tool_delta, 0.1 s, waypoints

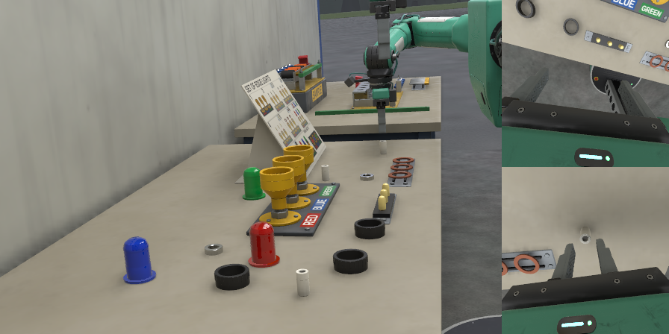R 363 361 1901, 0 100 -1, 19 0 98, 34. L 251 89 1263, 0 100 0, 19 0 98, 110. Base. Camera 442, -2 23 97, 100 8 0

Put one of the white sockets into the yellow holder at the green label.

R500501510499500500500 L500499500500500500500 B500500500
